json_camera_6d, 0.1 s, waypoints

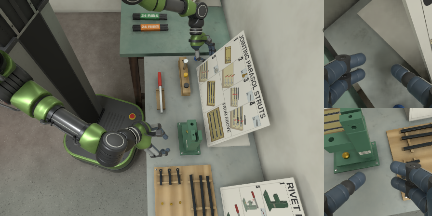R 9 127 771, 64 35 68, -5 91 -42, 32, tips 0 -25 145, 12 24 147, -12 24 147. L 238 -263 1111, 56 56 61, -65 75 -9, 32, tips 0 25 145, 12 -24 147, -12 -24 147. Base. Camera 927, 4 -42 -91
{"right": {"position": [0.009, 0.127, 0.771], "rotation": [0.766, -0.237, -0.597, -0.048, 0.906, -0.421], "gripper": 0.032, "thumb": [0.000, -0.025, 0.145], "index": [0.012, 0.024, 0.147], "middle": [-0.012, 0.024, 0.147]}, "left": {"position": [0.238, -0.263, 1.111], "rotation": [0.511, 0.349, -0.786, -0.651, 0.754, -0.089], "gripper": 0.032, "thumb": [0.000, 0.025, 0.145], "index": [0.012, -0.024, 0.147], "middle": [-0.012, -0.024, 0.147]}, "base": [0.000, 0.000, 0.000]}

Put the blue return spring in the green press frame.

{"right": {"position": [0.008, 0.127, 0.771], "rotation": [0.767, -0.234, -0.597, -0.047, 0.908, -0.416], "gripper": 0.032, "thumb": [0.000, -0.025, 0.145], "index": [0.012, 0.024, 0.146], "middle": [-0.012, 0.024, 0.146]}, "left": {"position": [0.232, -0.276, 1.088], "rotation": [0.511, 0.348, -0.786, -0.650, 0.754, -0.089], "gripper": 0.033, "thumb": [0.000, 0.026, 0.145], "index": [0.012, -0.023, 0.147], "middle": [-0.012, -0.024, 0.147]}, "base": [0.000, 0.000, -0.001]}
